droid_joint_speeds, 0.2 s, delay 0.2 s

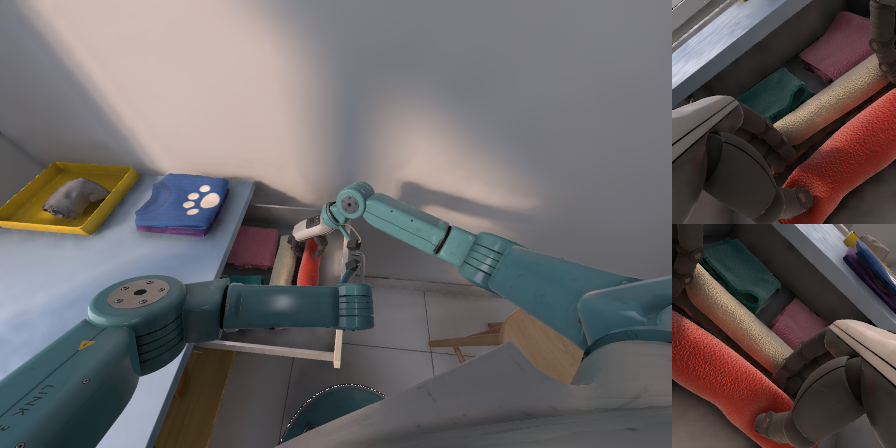R joints 47 24 -47 84 63 -58 -35, 531 -67 625, -4 8 -100, 39 92 6, 33, tips 15 23 124, 21 70 126, 4 71 126. L joints 72 -8 -110 88 42 -115 172, 394 -7 626, 16 -2 -99, -42 -90 -5, 31, tips 15 -24 124, 21 -71 125, 4 -68 125. Torso joints 164. Base. Head -20 54. Camera 202 -25 1205, 55 -20 -81, -34 -94 0

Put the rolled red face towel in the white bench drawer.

[0.03, 0.04, -0.01, 0.08, -0.03, -0.08, 0.09, 0.64, 0.000, 0.006, 0.000, 0.000, 0.000, 0.000, 0.000, 0.000, 0.000, 0.01, 0.05, 0.08, 0.11, 0.02, 0.02, 0.02, 0.61, 0.000, 0.000, 0.000, 0.000, 0.000, 0.000, 0.000, 0.000, 0.000, 0.000, 0.000, 0.000, 0.00, 0.00, 0.00]
